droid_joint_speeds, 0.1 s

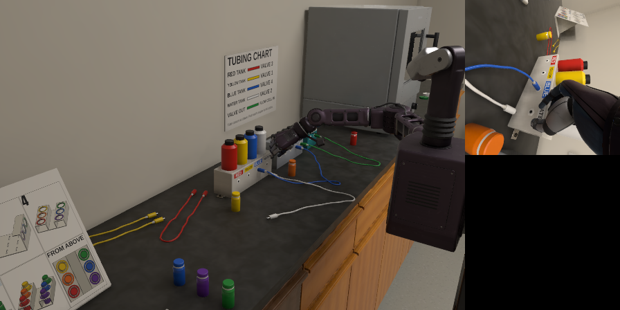R joints 92 62 -97 81 110 -37 -76, 617 -305 88, 57 -19 -80, 31 95 0, 12, tips 13 22 104, 13 56 105, 5 36 62, -8 34 55, -18 33 50. Torso joints 705. Base. Camera -102 1035 653, 53 -77 -35, -83 -56 1

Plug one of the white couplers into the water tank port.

[-0.14, -0.03, 0.02, -0.05, 0.03, 0.09, -0.09, 0.86, 0.000, 0.000, 0.000, 0.000, 0.000, 0.000, 0.000, 0.000, 0.000, 0.000, 0.000, 0.000, 0.000, 0.000, 0.000, 0.000, 0.000, 0.000, 0.00]
